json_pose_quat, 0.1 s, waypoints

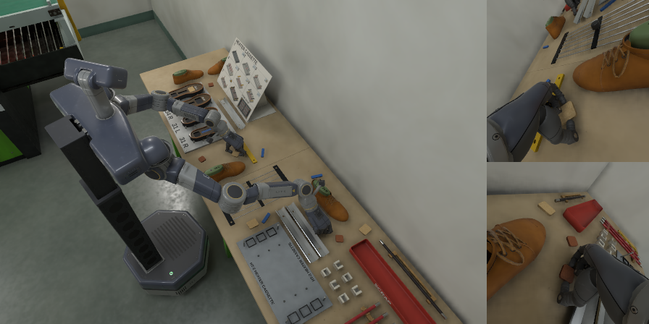R 492 -707 846, 1 -2 -100, -1 -100 2, 21, tips 17 21 106, 17 71 107, 6 43 74, -10 40 66, -21 39 59. L 501 -146 846, 1 -2 -100, -43 90 -2, 22, tips 16 -21 107, 17 -73 108, 6 -43 74, -10 -40 66, -21 -39 59. Base. Camera -151 -968 2129, 40 47 -79, 74 -67 -2
{"right": {"position": [0.492, -0.707, 0.846], "rotation": [0.010, 1.000, -0.003, 0.003], "gripper": 0.021, "thumb": [0.017, 0.021, 0.106], "index": [0.017, 0.071, 0.107], "middle": [0.006, 0.043, 0.074], "ring": [-0.010, 0.040, 0.066], "little": [-0.021, 0.039, 0.059]}, "left": {"position": [0.501, -0.146, 0.846], "rotation": [0.005, -0.219, 0.976, -0.010], "gripper": 0.022, "thumb": [0.016, -0.021, 0.107], "index": [0.017, -0.073, 0.108], "middle": [0.006, -0.043, 0.074], "ring": [-0.010, -0.040, 0.066], "little": [-0.021, -0.039, 0.059]}, "base": [0.000, 0.000, 0.000]}

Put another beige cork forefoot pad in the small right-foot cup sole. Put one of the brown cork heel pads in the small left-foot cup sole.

{"right": {"position": [0.492, -0.707, 0.845], "rotation": [0.009, 1.000, -0.003, 0.003], "gripper": 0.014, "thumb": [0.017, 0.024, 0.106], "index": [0.017, 0.064, 0.107], "ring": [-0.010, 0.041, 0.066], "little": [-0.022, 0.039, 0.059]}, "left": {"position": [0.502, -0.146, 0.845], "thumb": [0.017, -0.020, 0.106], "index": [0.017, -0.070, 0.107], "middle": [0.006, -0.043, 0.073], "ring": [-0.010, -0.041, 0.065]}}
